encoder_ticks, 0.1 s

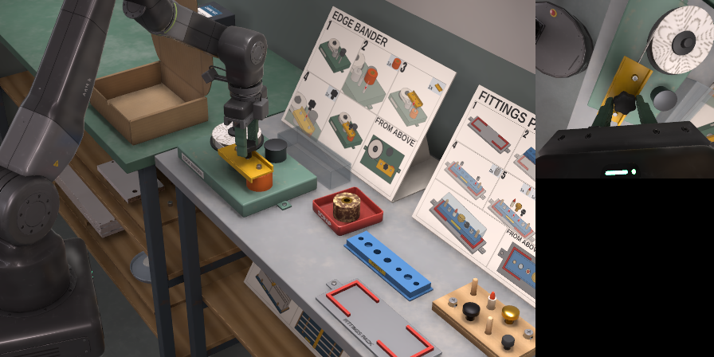R joints -38 48 77 0 55 -100, 537 289 109, 0 0 -100, 67 75 0, 40. Torso joints 478. Base. Camera 150 -1275 1095, 22 80 -55, 96 -28 -2
1616,2597,2924,2046,2672,908,40,478,0,0,2048

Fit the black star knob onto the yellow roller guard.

1615,2599,2924,2043,2671,1215,30,478,0,0,2048
